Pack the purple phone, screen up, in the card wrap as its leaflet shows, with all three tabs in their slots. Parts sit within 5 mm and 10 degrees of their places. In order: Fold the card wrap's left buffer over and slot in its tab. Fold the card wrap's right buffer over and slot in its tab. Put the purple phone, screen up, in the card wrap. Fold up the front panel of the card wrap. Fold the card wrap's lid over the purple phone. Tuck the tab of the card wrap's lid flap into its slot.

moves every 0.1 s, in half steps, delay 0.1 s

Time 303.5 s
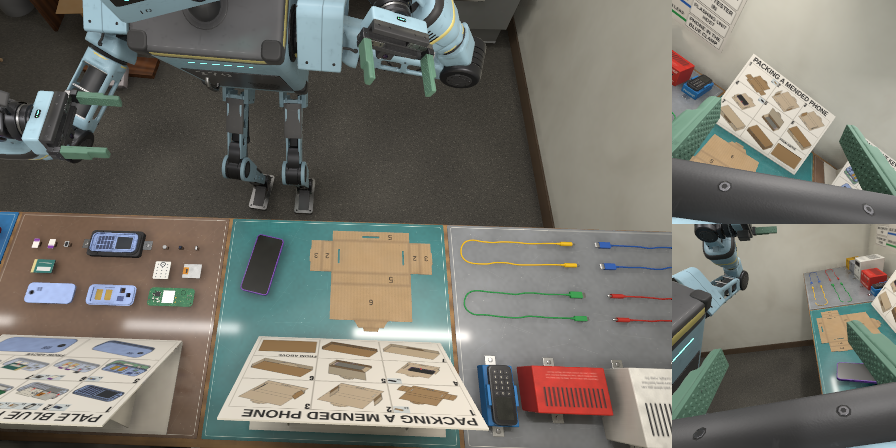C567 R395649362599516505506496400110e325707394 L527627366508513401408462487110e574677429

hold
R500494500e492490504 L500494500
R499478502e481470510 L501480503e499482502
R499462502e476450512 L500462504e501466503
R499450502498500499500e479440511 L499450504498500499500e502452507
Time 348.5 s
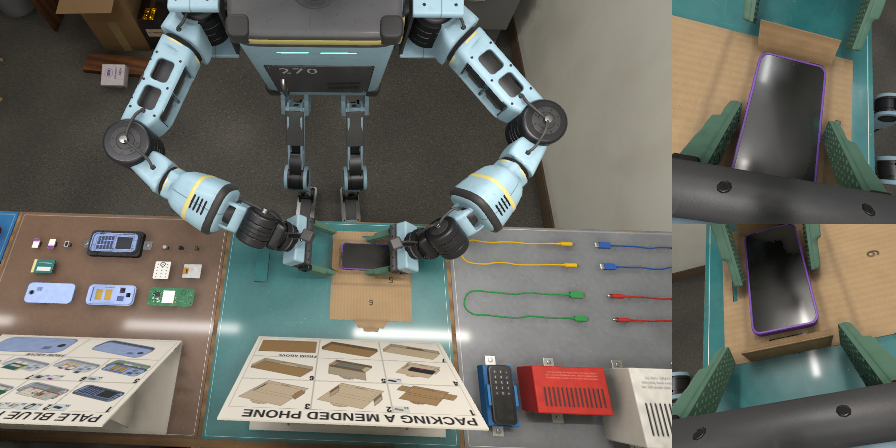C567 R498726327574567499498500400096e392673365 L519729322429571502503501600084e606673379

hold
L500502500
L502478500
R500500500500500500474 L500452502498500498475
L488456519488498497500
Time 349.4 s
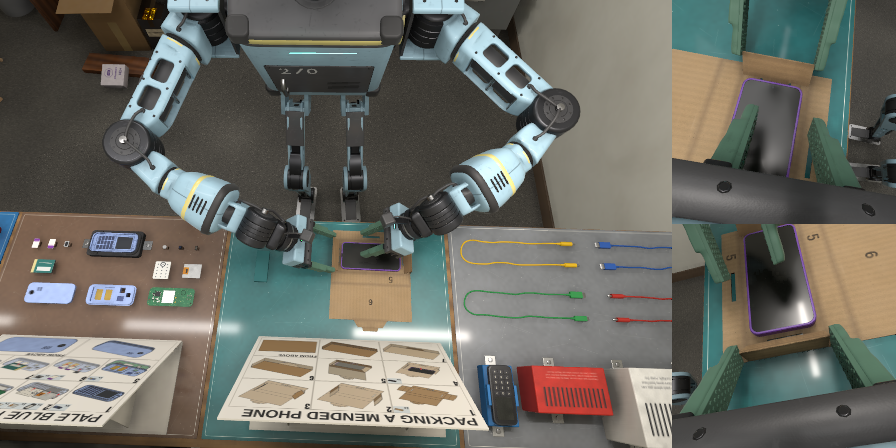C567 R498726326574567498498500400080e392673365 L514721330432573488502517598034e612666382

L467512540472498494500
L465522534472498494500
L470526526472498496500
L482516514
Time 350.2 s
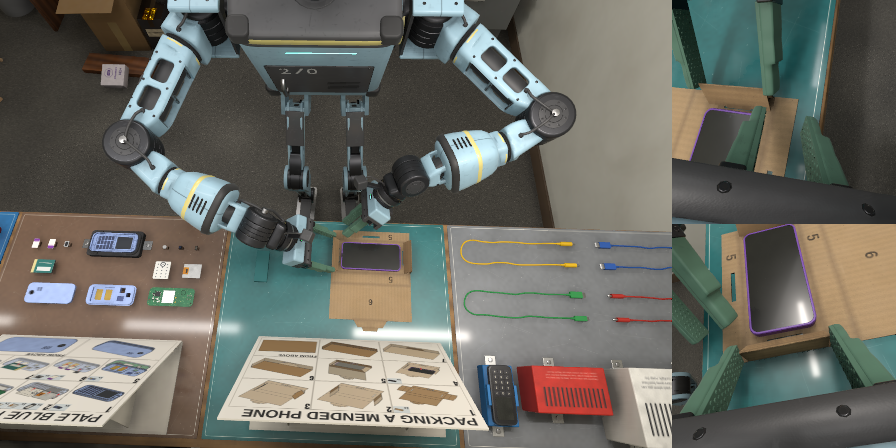C567 R498726326574567498498500400080e392673365 L505726339435570468501542591034e611671382

R500498498508500501500 L499498504500502500500
R501496496516500500500 L501498506
R501496496516500500500 L502500502
R500496498514500500500 L501502496
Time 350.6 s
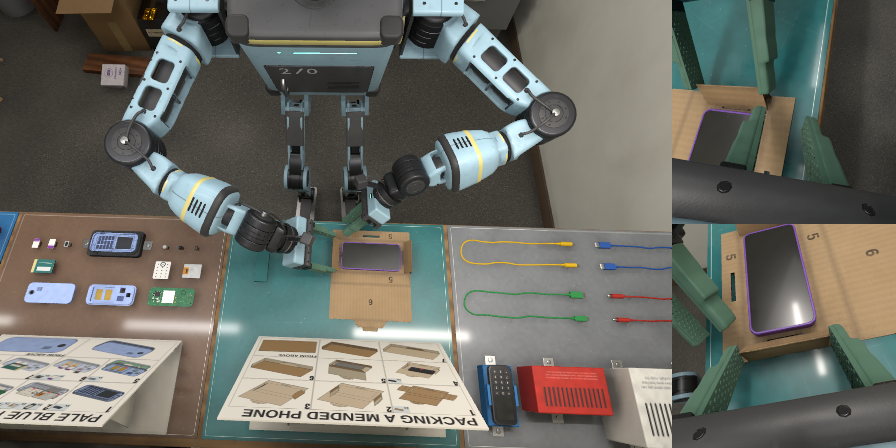C567 R498725326574567504498507400080e393673365 L505725340435570469502542591034e611670383

L499502490
L500500486
L500500486
L500500486
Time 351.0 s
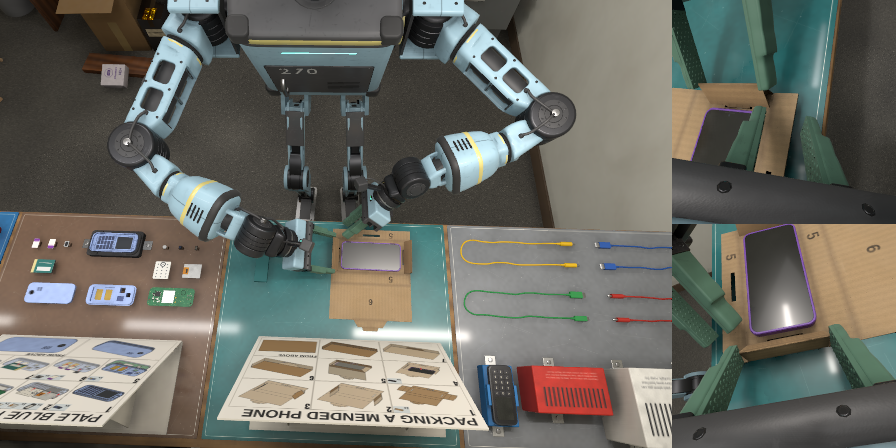C567 R498725326574567506498511401080e394674365 L505725338435570469502542591034e610670382

R500504502494500499500 L499500490
R502506502488500500500 L499500494
R501506504486500502500 L499498494
R501506504486500500500 L499496492
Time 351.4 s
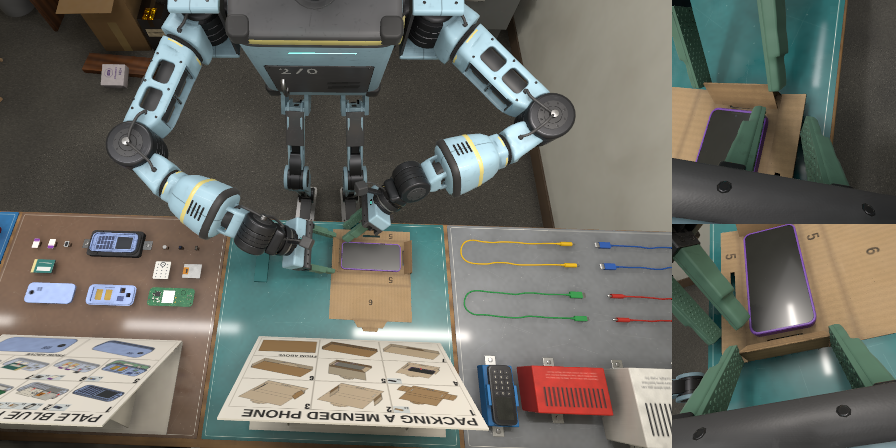C567 R498726326574567502498505400080e392673365 L505726336435570470502542591034e610670381

L498490488
L498486482e497484492
L500490486
L499492490
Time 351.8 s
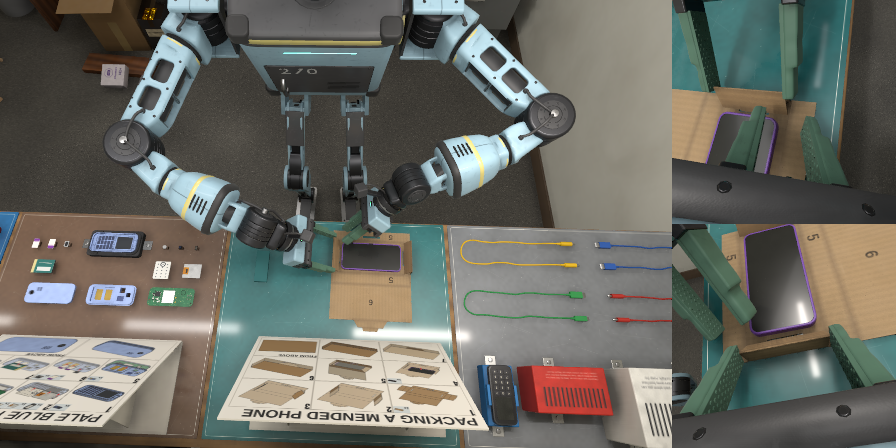C567 R498726326574567498498500400080e392673365 L505724333435570469502542591034e609667380

L501494494
L500496500
L503486510
R500500502500498502516 L504474513502500500511
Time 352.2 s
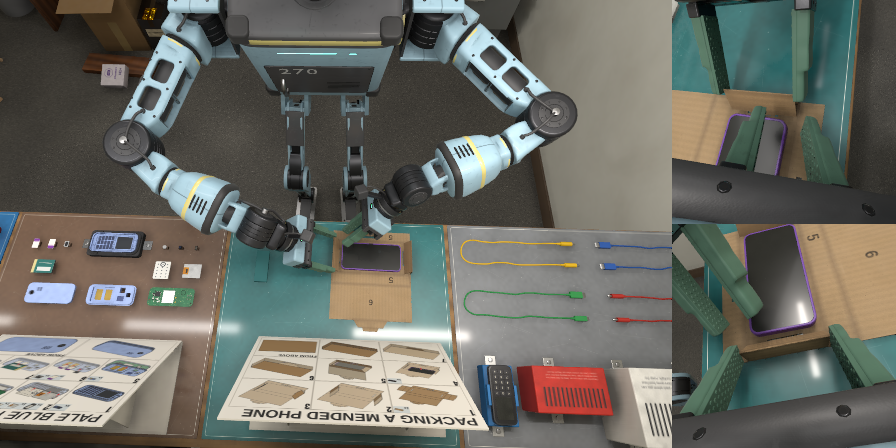C567 R498726326574567498498500400080e392673365 L505723333435570469502542591034e609667380

L503472478512500500500
R500498500 L500478436522502499515
R494488497 L497484415524502499500
R492476501 L495490413526500499511
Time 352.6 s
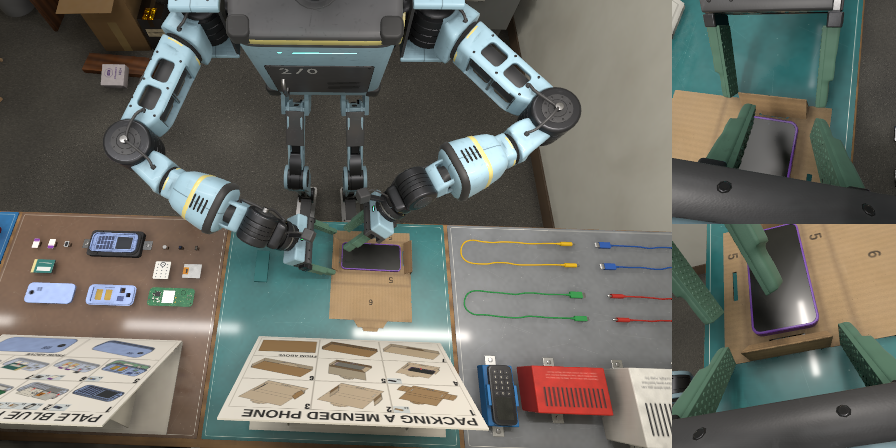C567 R498726326574568499498500400096e391672365 L505717325435573477503532595056e604662375

R492468503e488476500 L493496414526500499500
R495470505500500498489 L493502414526500499509
R506482517501500494500 L494512421524500499500
R519492529501500492483 L493518427522500499500
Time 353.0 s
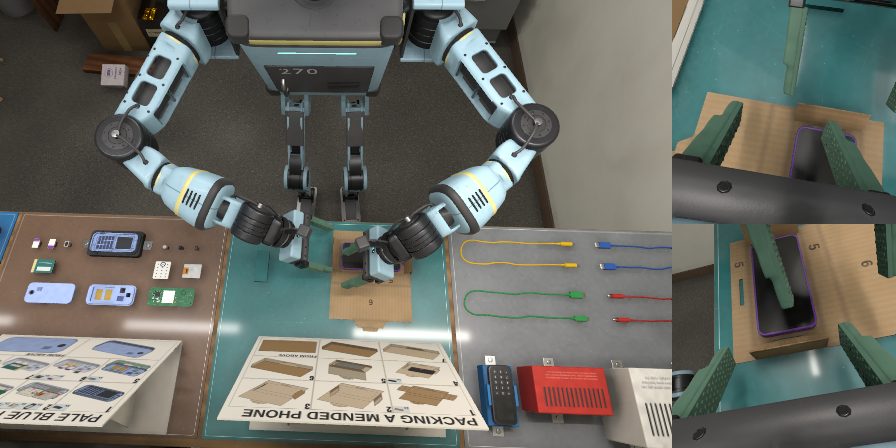C567 R496720328574567499498500400085e389669366 L504717306436576493503512599076e589666365

R522498531501502492500 L494524439518498498500
R523502527499502492500 L496530451516498500500
R523506525499500492500 L499536460516498500500
R524516521499500492497 L500532472512498500500
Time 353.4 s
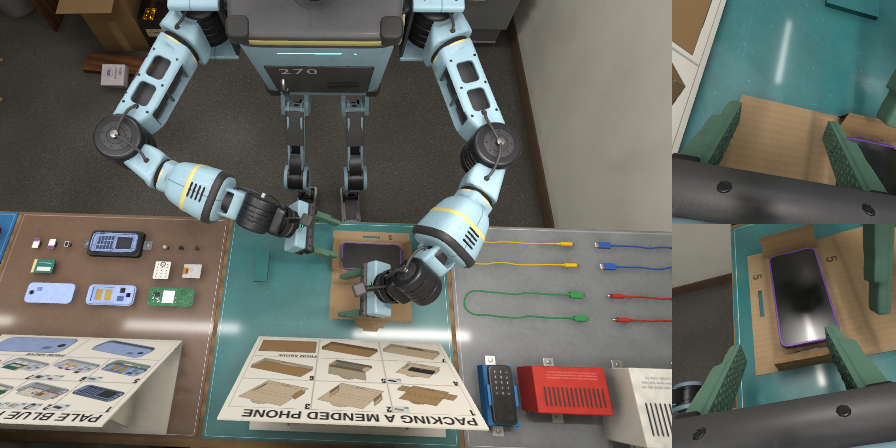C567 R501720334578562498497500400073e389670366 L503723294435576505503497600076e570670359

R526528517499500492500 L500524486
R521532513501500492500 L501520496
R509526505 L502516500
R502520500 L502512500
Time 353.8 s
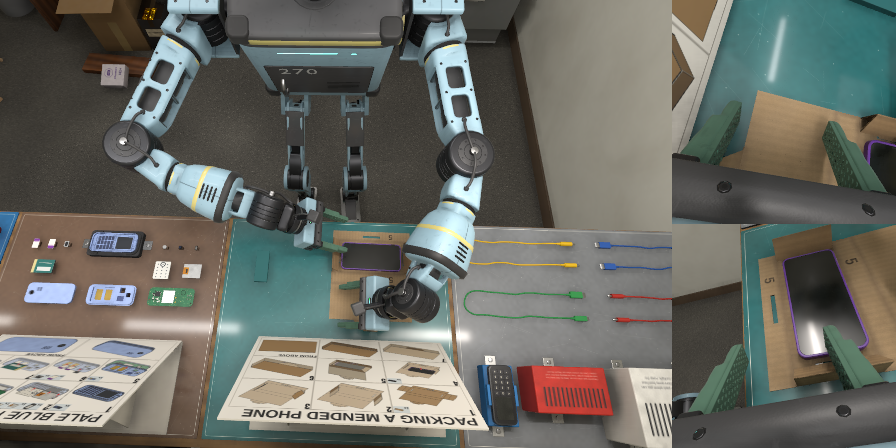C567 R506725337582558498497501400070e391676366 L503728291435576507503493600076e565672358

R500518500
R500514500 L500502500
hold
R498510502
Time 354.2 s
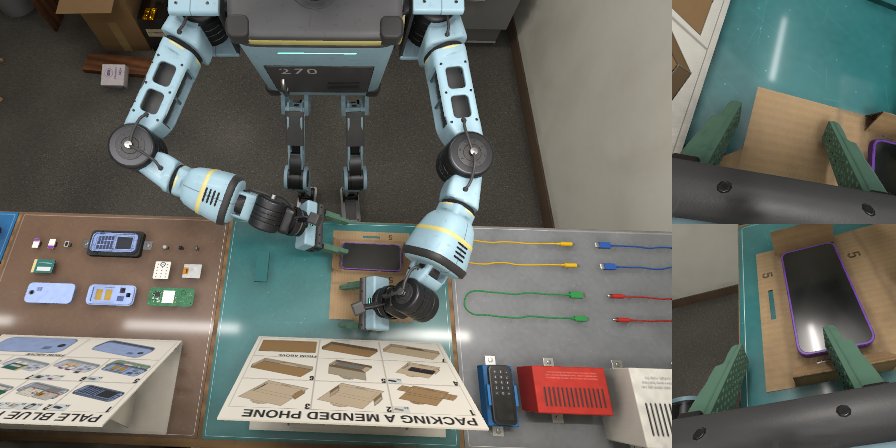C567 R506727337582557497497500400070e391678367 L503729291436576507502493600076e565673358

R498510502502500502500
hold
hold
hold
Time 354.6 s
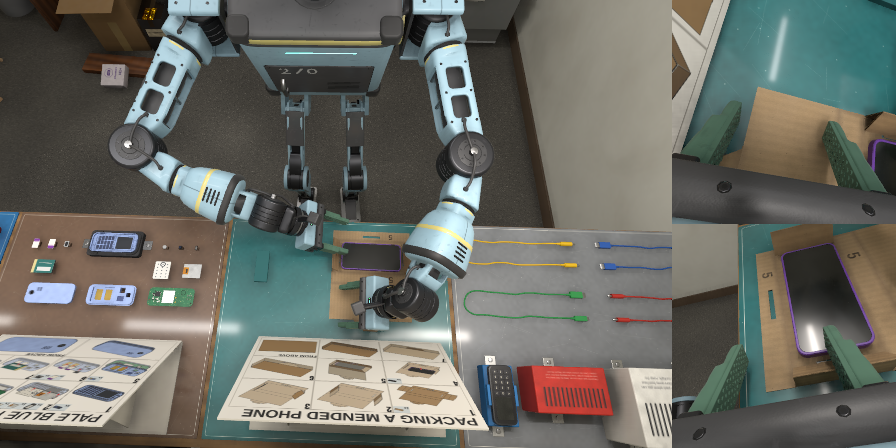C567 R506727337582557497497499400070e391678367 L503729291436576507502493600076e565673358

R498494502 L500488498
R496482499504500502511 L502474498500500498489
R495476491502500502500 L502466514494500499500
R492480485501500504500 L504466533490500501500
R492484483501500506500 L507468543488500500500
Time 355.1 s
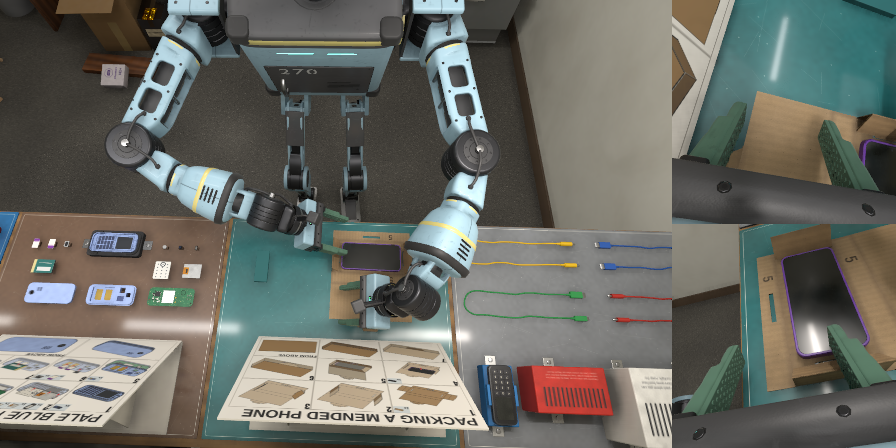C567 R505724336581558498497500400081e391675366 L503724293436577504502496600065e575669360

R490486481499500506512 L506468545486500500490
R485486476499500506500 L507474557484500500500e577472528
R479486473501500508500 L507478571482502502500
R473490476501500510503e497478496 L507484584480502501488
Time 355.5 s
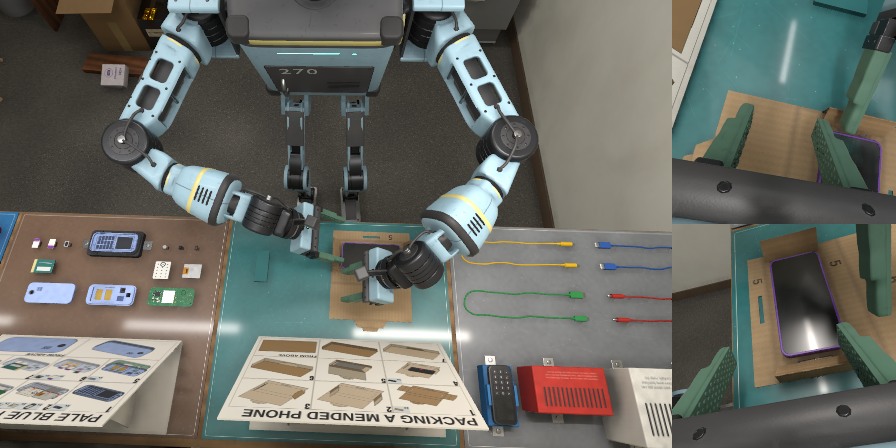C567 R502721331578562498497500400093e391672365 L505717305436577495502508600055e592664366

R465498477501500510500e490480501 L508492596478500501500
R470508484501500508500 L505502601476500501491
R487514490 L503514603474502501500
R502520498 L498534593476502501500
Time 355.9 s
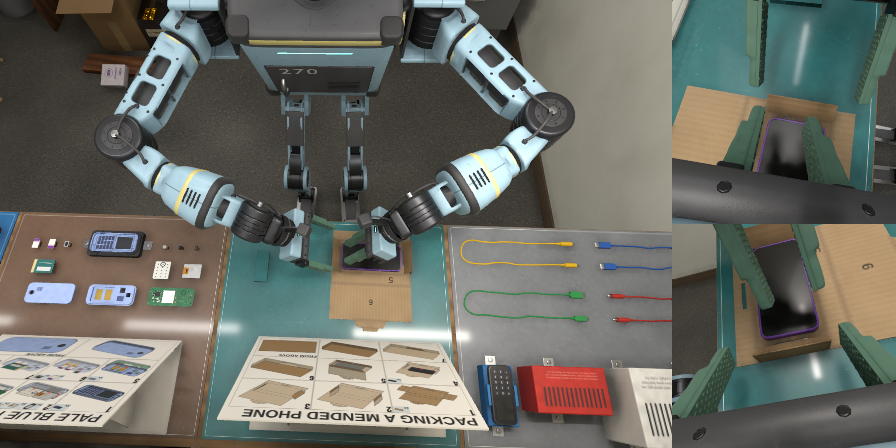C567 R496721327574567498497500400096e389670366 L506716326436574480502527596034e607660377

R508518501 L495552572478500501500e526546532
R506518499 L494552550482500502500e515564528
R506520499 L495528524490500503500e508542517
R506516501
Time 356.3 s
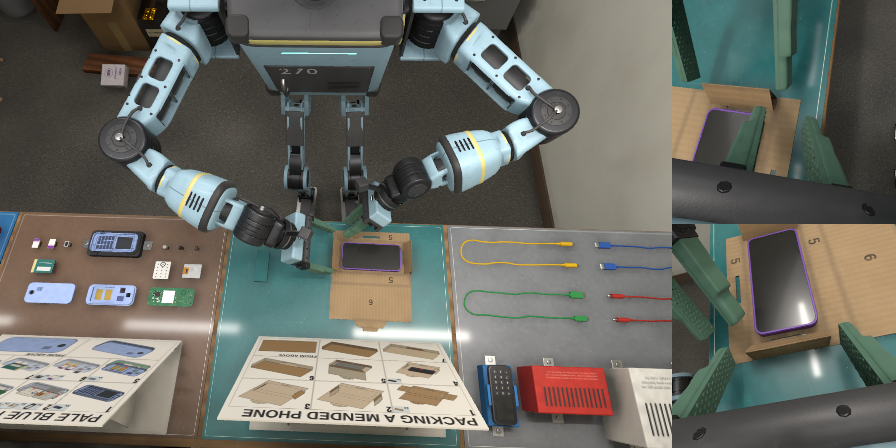C567 R497725327574567498497500400096e391672365 L505726340435570470502541591034e611670382

R502508500
hold
hold
R500500500500500500474
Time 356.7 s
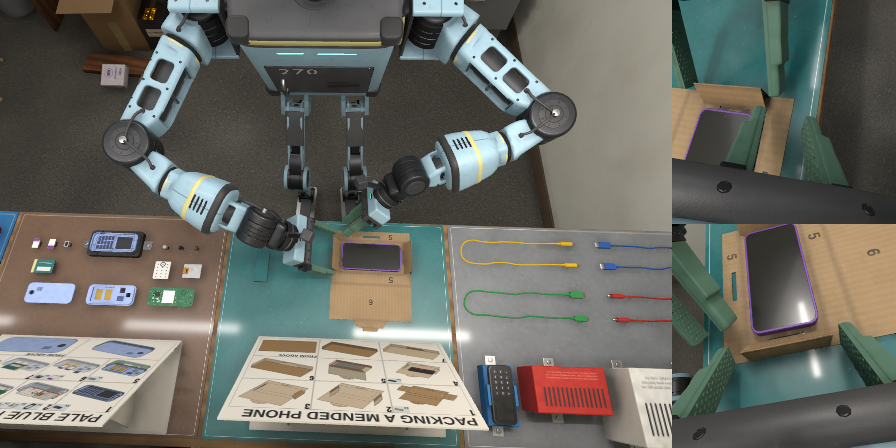C567 R498727327574567498497500400096e391673365 L505726340435569469502542591034e611670382

hold
hold
hold
hold
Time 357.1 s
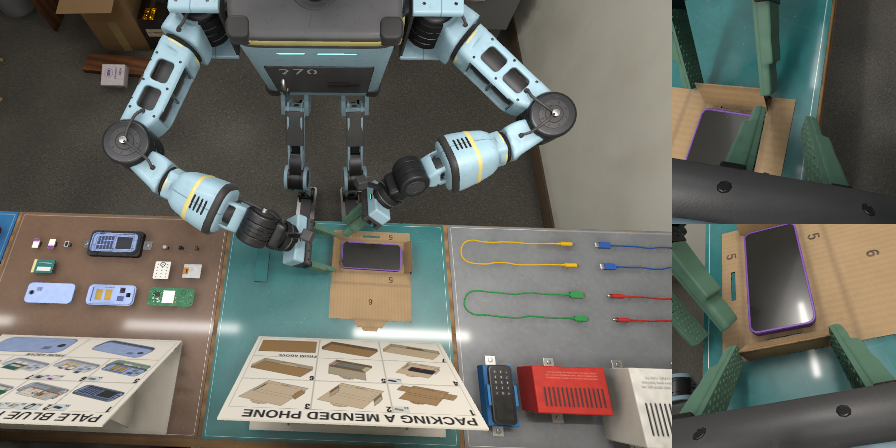C567 R498727327574567498497500400080e391673365 L505726340435569469502542591034e611670382

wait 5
R500498500508500501500 L502502500498502500500
R500496498516500500500 L504502502
R501496496516500498500 L502502498500502500500
R500496498514500498500 L501502496
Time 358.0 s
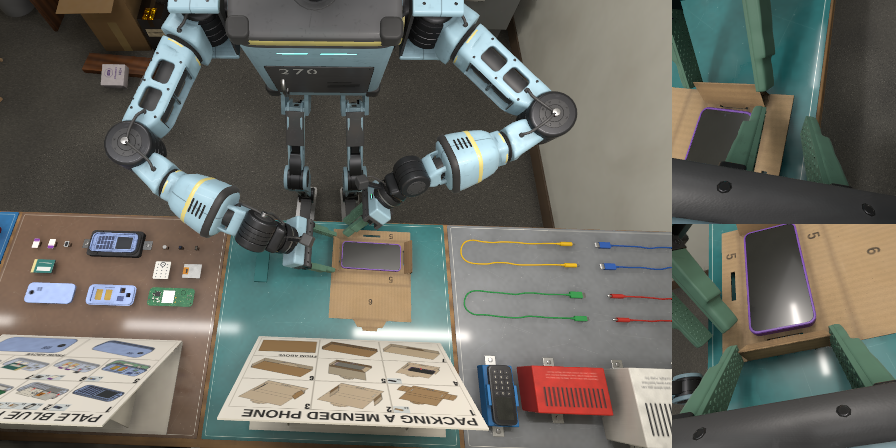C567 R498726326574567504498509400080e393674365 L505727340434569470503543590034e611670383

R500498498510500499500
hold
hold
hold
hold
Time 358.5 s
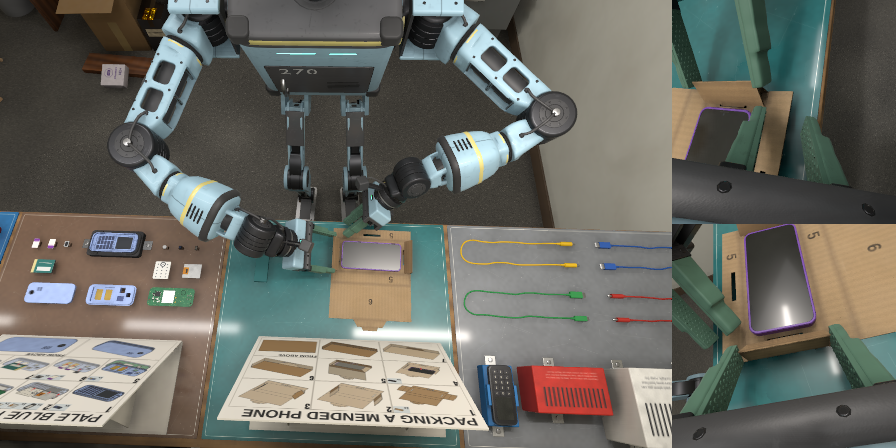C567 R498725326575566507498513401080e394674365 L505727340434569470503542590034e611670382

L499500492
L500498486
L500498484
R500502500498500500500 L500500486
